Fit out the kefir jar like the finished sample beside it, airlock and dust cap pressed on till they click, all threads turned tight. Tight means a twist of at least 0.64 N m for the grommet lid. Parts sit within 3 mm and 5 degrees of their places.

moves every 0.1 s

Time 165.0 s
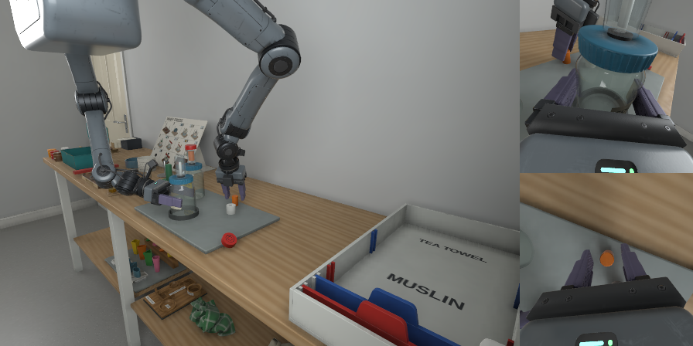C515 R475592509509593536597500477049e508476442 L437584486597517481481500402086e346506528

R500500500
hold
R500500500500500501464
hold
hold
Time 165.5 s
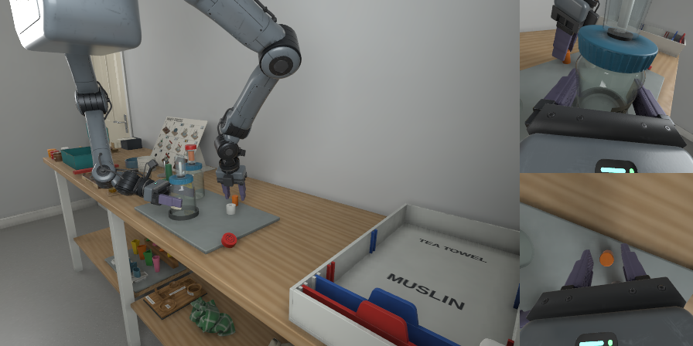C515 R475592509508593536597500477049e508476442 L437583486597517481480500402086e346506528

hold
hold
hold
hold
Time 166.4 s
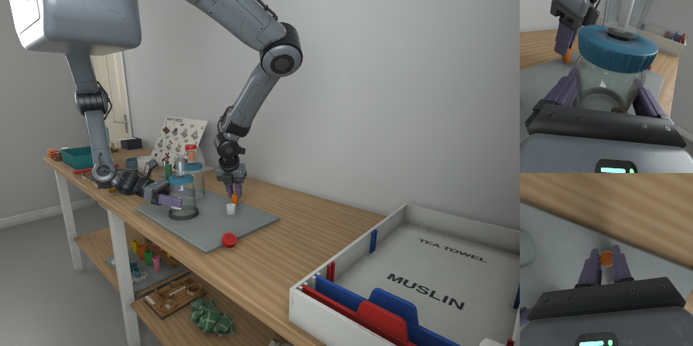C515 R474589509508593536597500477022e509474442 L437584486597517481480500402086e346506528

R493473498500497500500
R490464496500496500500
R486458494499494500500
R482456492499493500500
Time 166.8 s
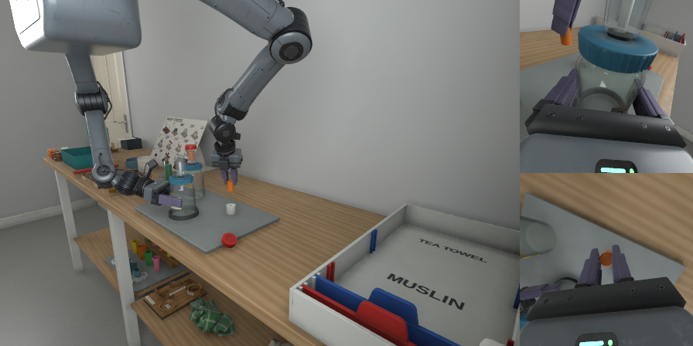C515 R470574507506593537599500484022e515466441 L437584486597517481480500402086e346506528

R480456491499493500500
R479455491500492500500e507474504
R479456491500492500500
R475461488499492500500
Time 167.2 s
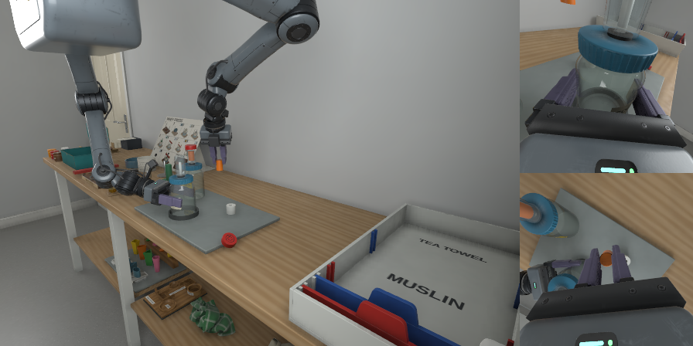C515 R461554503502593537600500495022e518455442 L437584486597517481480500402086e346506528

R470466486499492500500
R466471485500492500500
R462476483500491500500
R462483482500492500500
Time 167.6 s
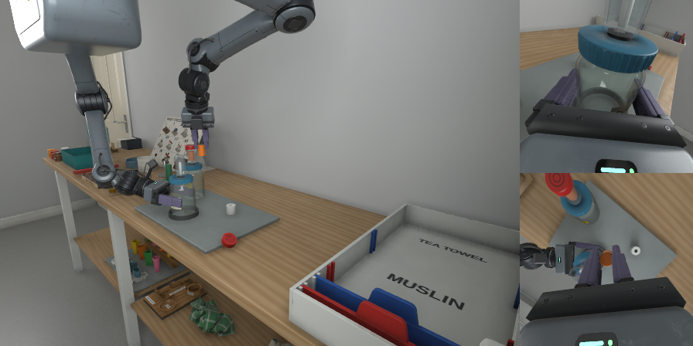C515 R446541496497593537600500508022e515450448 L437584486597517481480500402086e346506528

R464489484500493500500e481496523
R470495487500495500500
R478499490500496500500
R487502494
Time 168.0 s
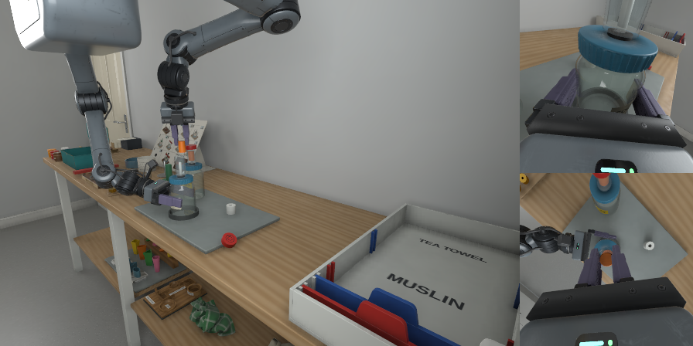C515 R433538490494593537599500517022e508449456 L437584486597517481480500402086e346506528

R494503497500499500500
R498503499
hold
hold
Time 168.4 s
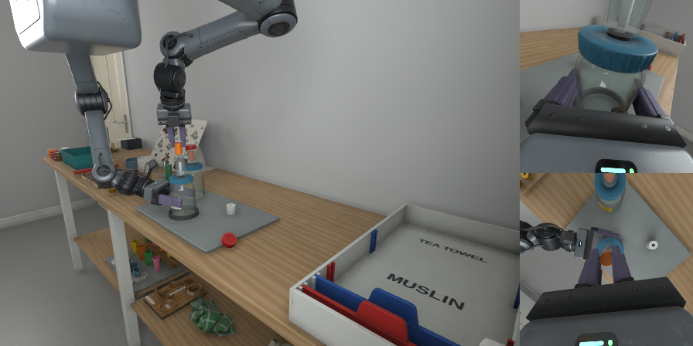C515 R432539489493593537598500518022e507451457 L437584486597517481480500402086e346506528

hold
R501502500
R501504500
R500509500
R500514500
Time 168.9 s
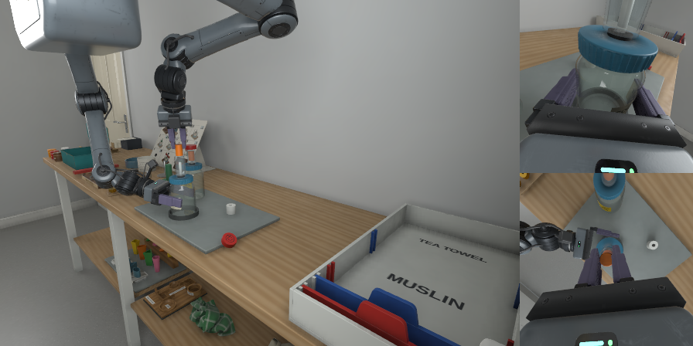C515 R432541489493593537598500518022e507452456 L437584486597517481480500402086e346506528

R500514499
R500510500
R500506500
hold
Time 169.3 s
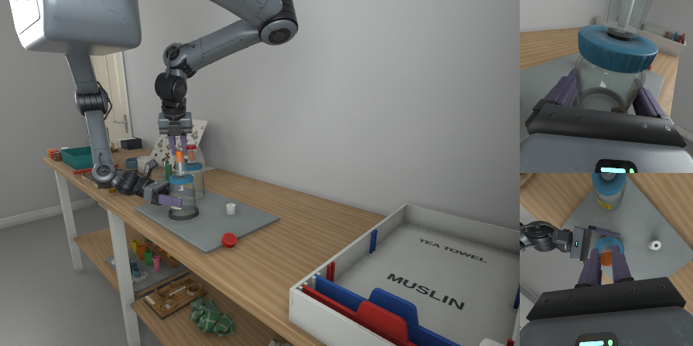C515 R432546489493593537598500518022e507455455 L437584486597517481480500402086e346506528

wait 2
R500500500500500500540
R500500500500500500540
R500500500500500500540
R500500500500500500540
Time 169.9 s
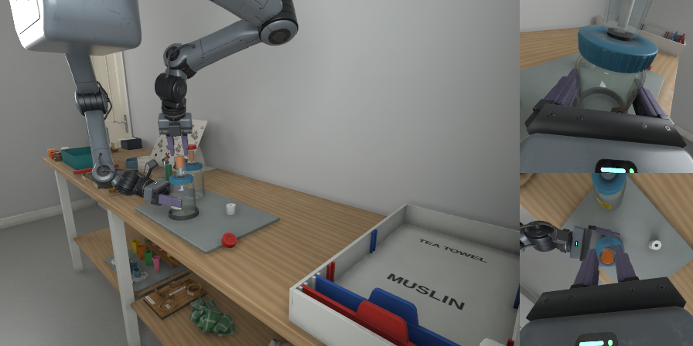C515 R432546488493593537598500517037e507456455 L437584486597517481480500402086e346506528

R500500500500500500527
hold
hold
hold
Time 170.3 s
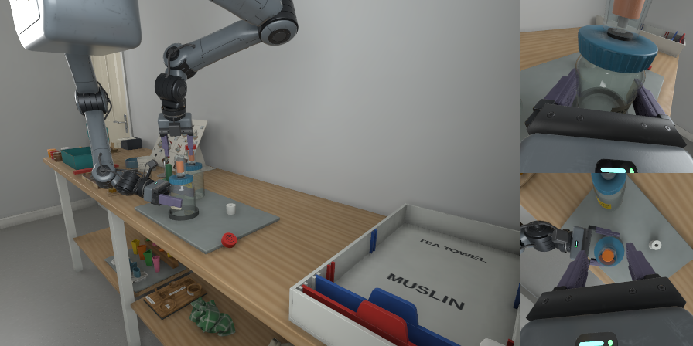C515 R432546488493593537598500517064e507456455 L437584486597517481480500402086e346506528

R501498500
R501494499500501501500
R504493494500504502500
R509494488499508503500
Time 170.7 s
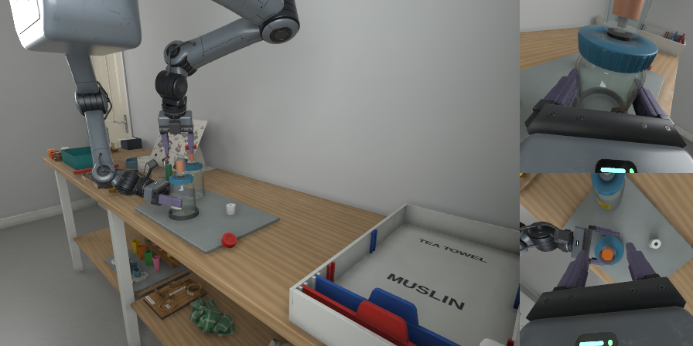C515 R433544487493593537599502515064e509455454 L437584486597517481480500402086e346506528

R515497482498514505500
R521502476497521507500
R526508470497526509500
R530514467496530510500
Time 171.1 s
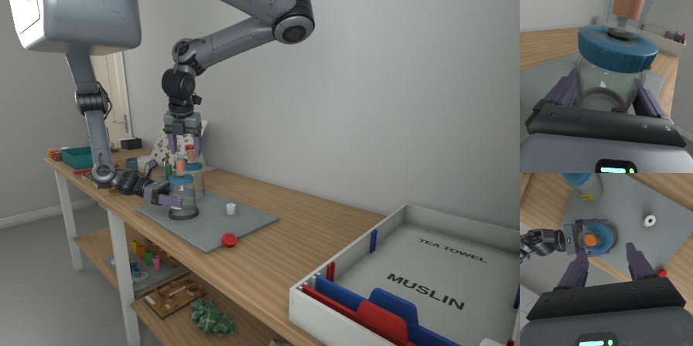C515 R442545477494593535598512485064e517457442 L437584486597517481480500402086e346506528

R531520466496532510500e526512445
R530523467497533510500
R529526468497533510500
R528529469496532510500
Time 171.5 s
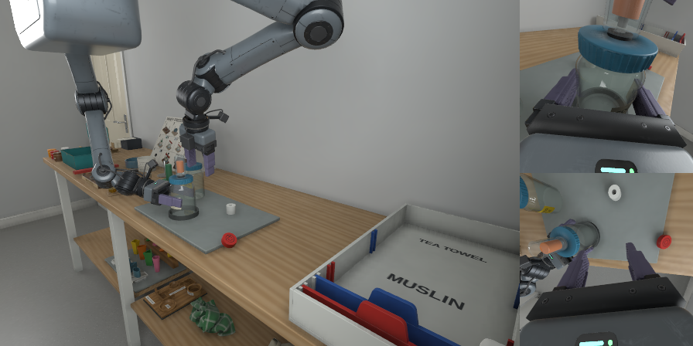C515 R455555463496595532576524439064e527463415 L437584486597517481481500402086e346506528

R527531471497532509500
R527532471497533509500
R527532471497533509500e497504452
R526532471498533509500e496501460
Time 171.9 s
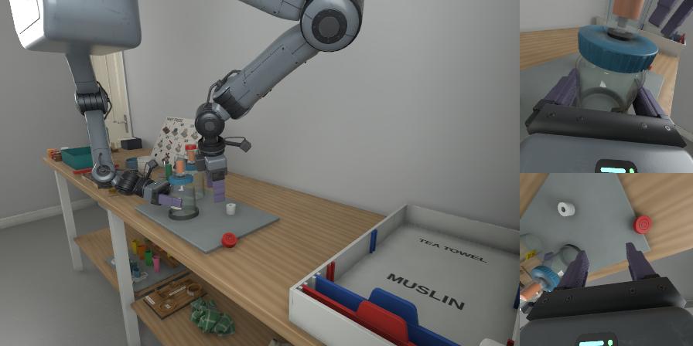C515 R467569450498596528533527410064e528466391 L437584486597517481481500402086e346506528

R525531473498532508500e494503465
R524531474498530507500e493505471
R521529479498526506500
R517525484499520505500
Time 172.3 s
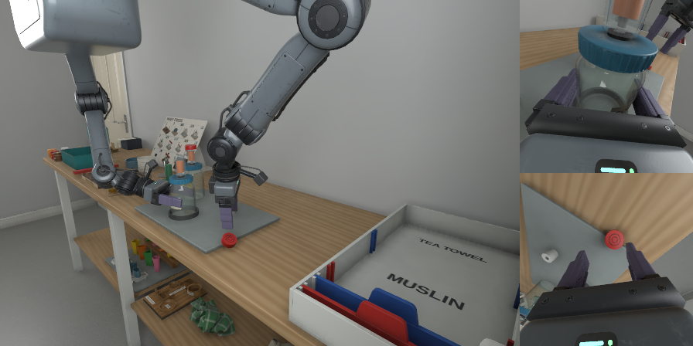C515 R478583439500597525487525404064e525468378 L437584486597517481481500402086e346506528

R512518490499513503500
R506512495500507501500
R502507499500503500500
R500503500
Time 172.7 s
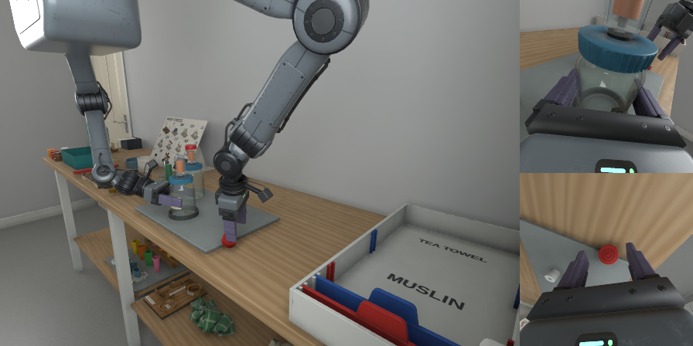C515 R481589436500597525473524407064e524470376 L437584486597517481481500402086e346506528

hold
R500500500500500500500
hold
R499502501
R498506502500500501500
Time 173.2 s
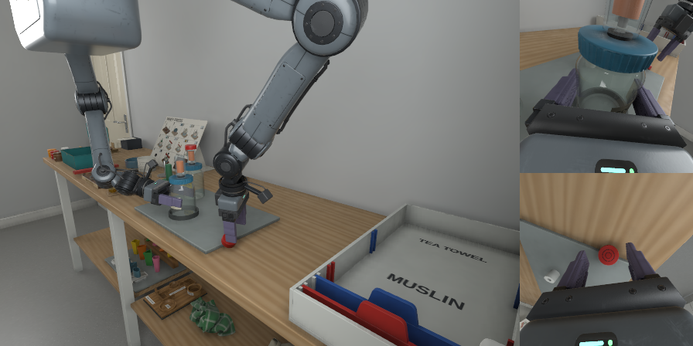C515 R481590436500597525473524407064e524471377 L437584486597517481481500402086e346506528

R496512505501500502500
R493517507502500502500
R492518507502500502500
R494514505
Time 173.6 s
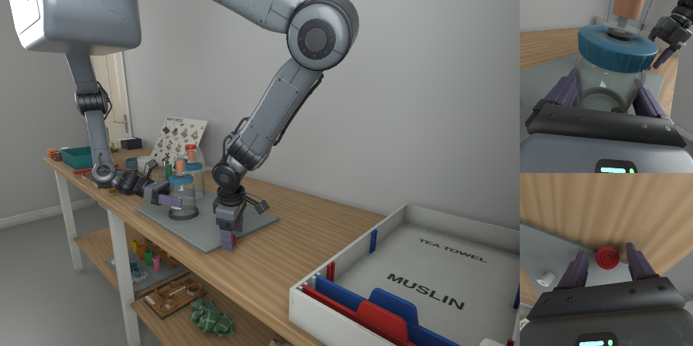C515 R478597439497596527472525407064e522476380 L437584486597517481480500402086e346506528

R497508503
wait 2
R501500500
hold
R500500500500500501467
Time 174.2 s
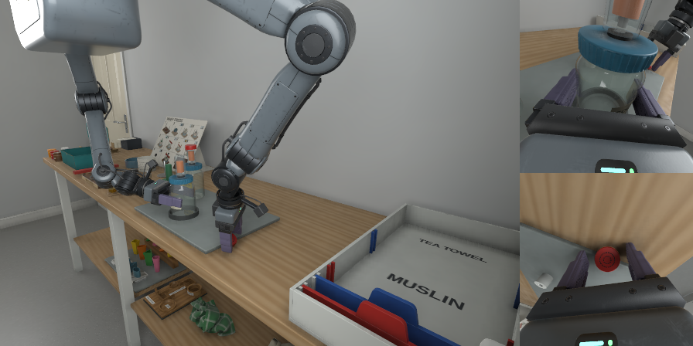C515 R478598439497596527472525407064e521477382 L437584486597517481480500402086e346506528

hold
hold
hold
hold
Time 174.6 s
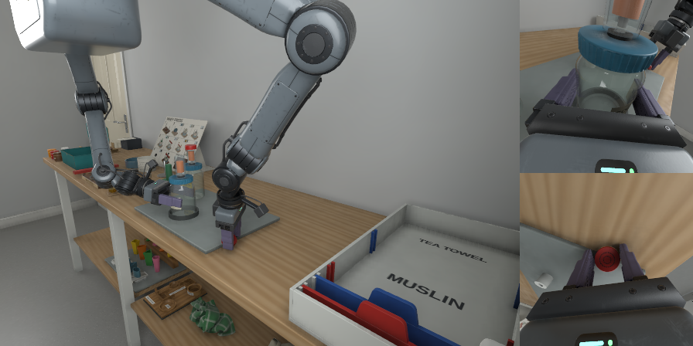C515 R478598439497596527472525407042e521477382 L437584486597517481480500402086e346506528

hold
R500497500
R499493499500499499500
R497487501501496498500e504492500
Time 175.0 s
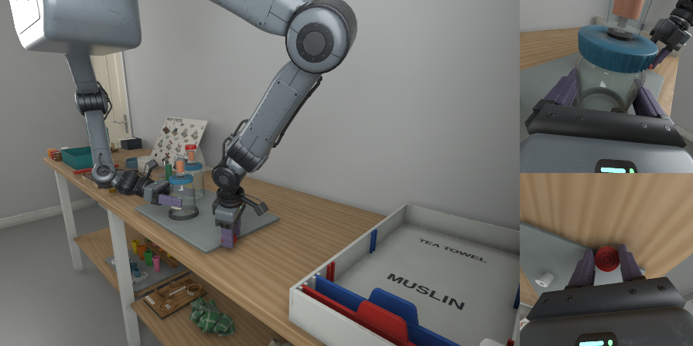C515 R477596439497596527472525407042e522476381 L437584486597517481480500402086e346506528

R493480504501492498500
R489473510501486496500
R483468515501479494500
R479465522502473493500
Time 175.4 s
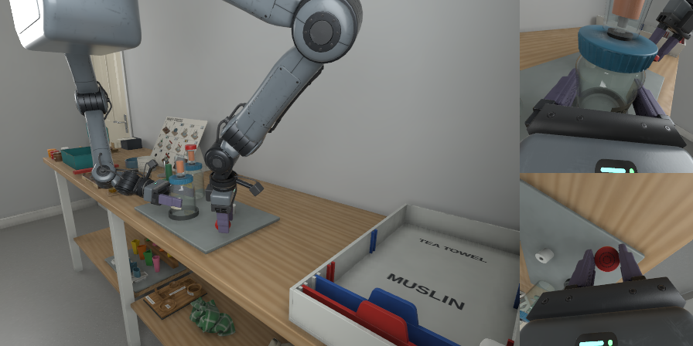C515 R472585443497596528494528404042e524472383 L437583486597517481480500402086e346506528

R477465527502469492500
R475465530503467491500e507492541
R474465531503467490500e505493548
R474466530503467490500e500493552
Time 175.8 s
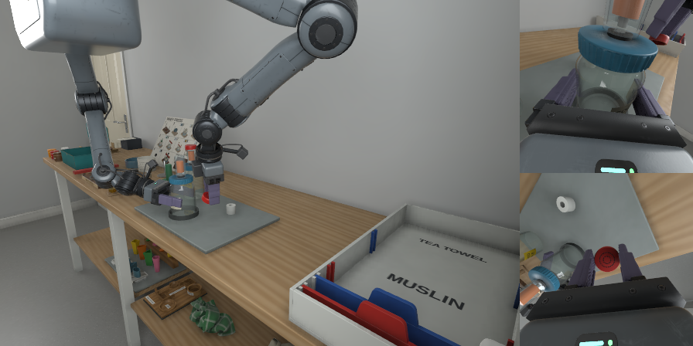C515 R461569455495595531544529415042e527469399 L437583486597517481480500402086e346506528

R474466530503467490500e497490557
R475466530503467489500
R475465530503467489500
R474466531503467489500
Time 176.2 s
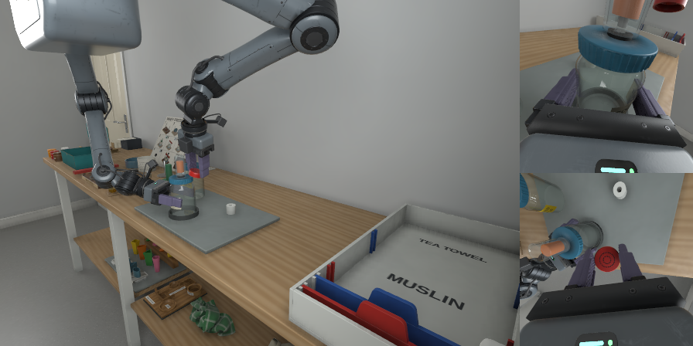C515 R450554469494594533583523450042e524463425 L437583486597517481480500402086e346506528

R474468531503467489500
R474473530503468489500
R475481529503471489500e473479548
R477490526502475491500
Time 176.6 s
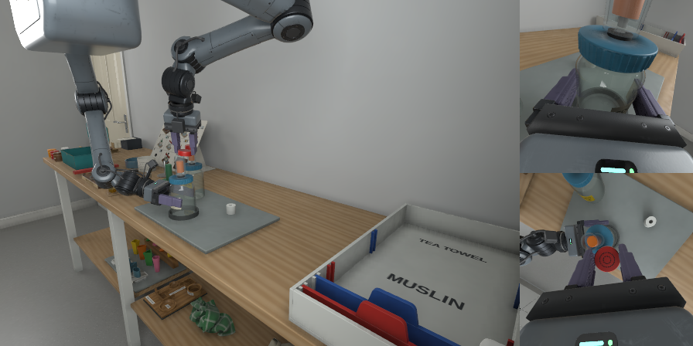C515 R438542482494594535600508496042e513454449 L437583486597517481480500402086e346506528

R481498521502481493500
R487503515502487496500
R493505508501493498500
R498505503
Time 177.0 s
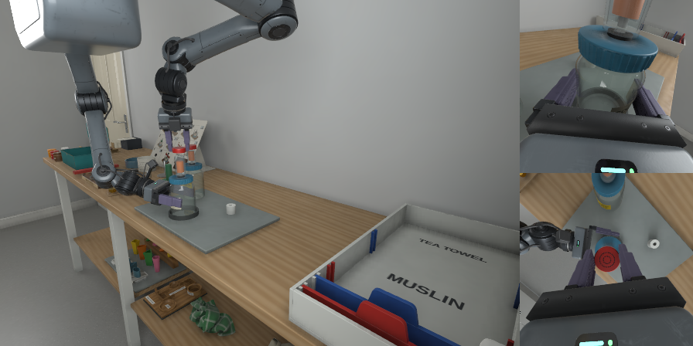C515 R432543489494593536598500517042e507453456 L437583486597517481480500402086e346506528

hold
R501500500500500500500
hold
R500500500
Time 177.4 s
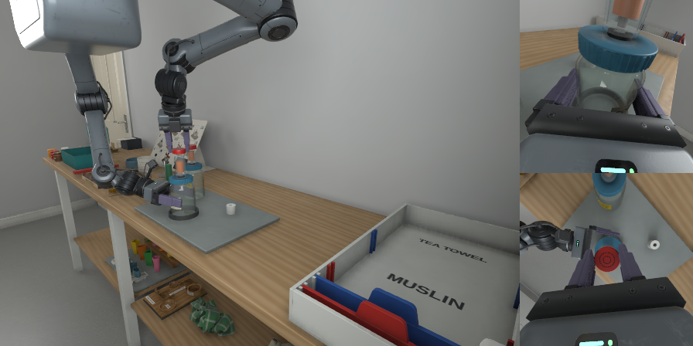C515 R432543489494593535598500518042e507453456 L437583486597517481480500402086e346506528

R500501500
R500503501
R500506501
R500510500
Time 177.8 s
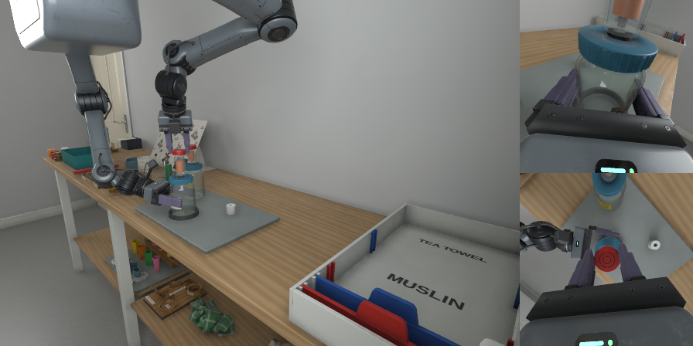C515 R432545489494593535598500518042e507454456 L437583486597517481480500402086e346506528

R500512500
R500512500
R500511500
R500513500
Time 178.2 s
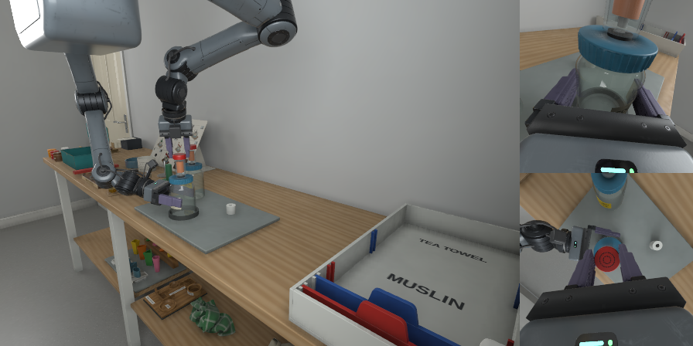C515 R432548489494593536598500518042e507457455 L437583486597517481480500402086e346506528

R500513500
hold
hold
hold
R500504500
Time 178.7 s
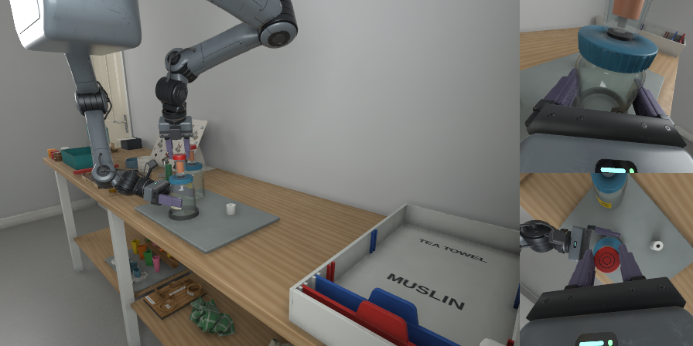C515 R432549489493593536598500518042e507457455 L437583486597517481480500402086e346506528

R500498500
R500497500
hold
hold
R500497500500500500529 L500501500500500500510
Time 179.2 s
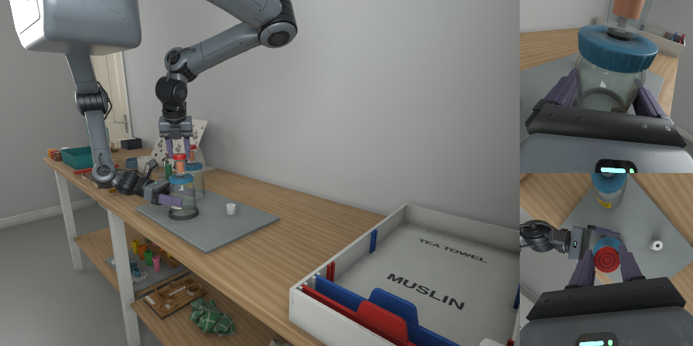C515 R432549489494593536598500518042e507457455 L437583486597517481480500402086e346506528

L500501500
R500498500
hold
hold
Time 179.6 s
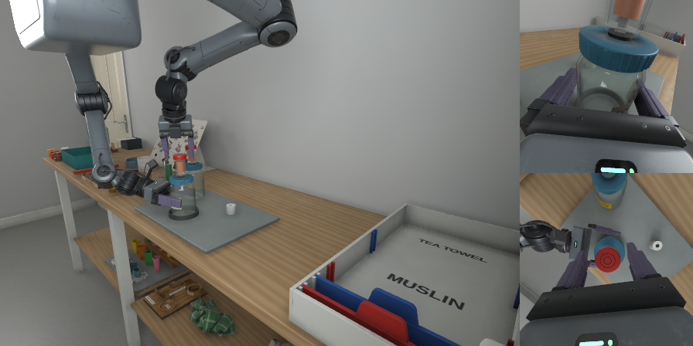C515 R432548489494593536598500518071e507457455 L437583486597517481480500402094e346506528

hold
R500499499 L497500500
R500495499 L493499501
R501489497 L487498503
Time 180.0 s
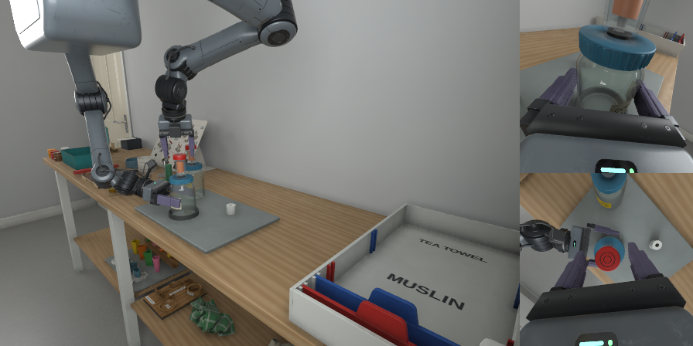C515 R432547489494593536598500518071e507456455 L436583486597517481480500402094e345506528

R501483494 L480496505
R502478489 L472493506
R502475485 L466490507
R503475482 L467487507
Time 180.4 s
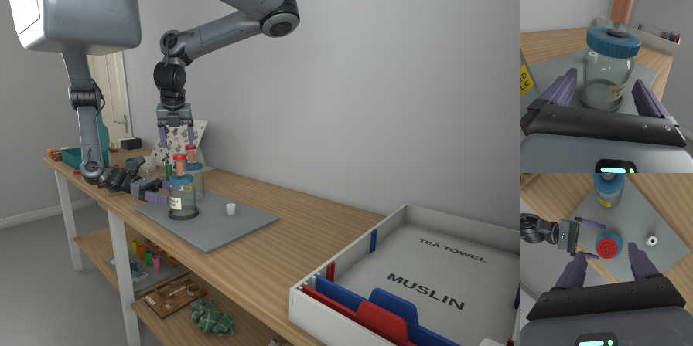C515 R433538484493593536598500518071e508450455 L424580488597517481480500402094e338502531

R503478480e503481502 L471486507
R504484482e502484501 L477487505
R503490488 L484490503
R501494494 L492494502
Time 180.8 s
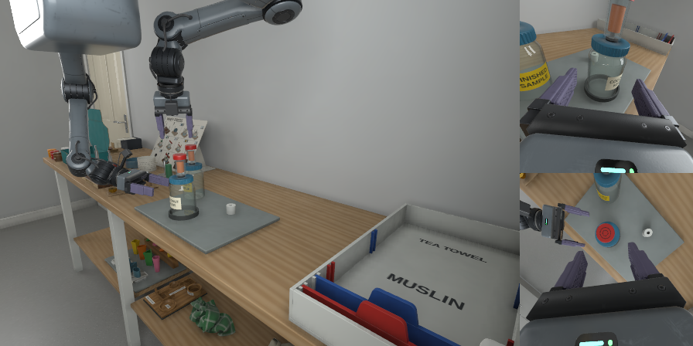C515 R434530477493593536598500518071e509443456 L414575490597517481481500402094e331496535

R500498497 L498497501
R500500499
hold
hold
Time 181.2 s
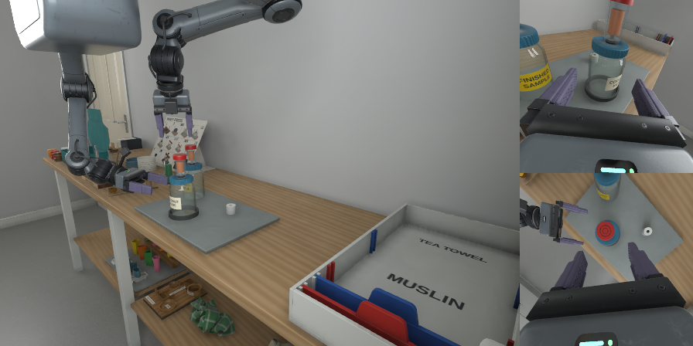C515 R434529476494593536598500518071e509443456 L413574491597517481480500402094e330495535

hold
hold
hold
hold
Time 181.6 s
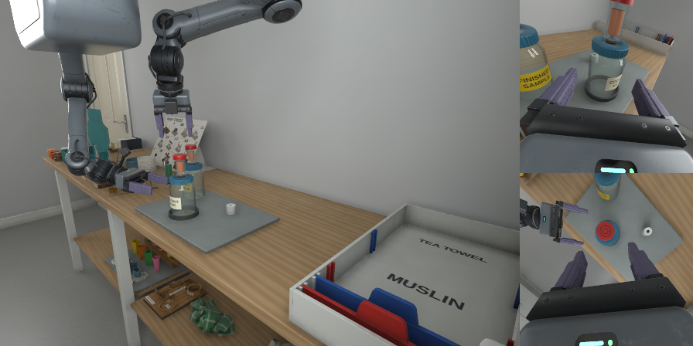C515 R434530476494593536598500518071e509443456 L413574491597517481480500402094e330495535

hold
hold
hold
hold
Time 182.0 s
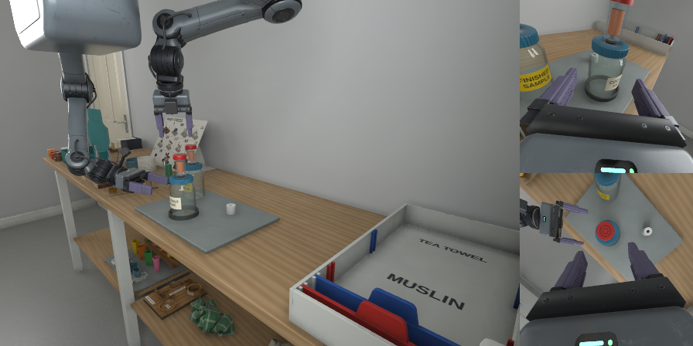C515 R434530476494593536598500518071e509443456 L413574491597517481480500402094e330495535

done
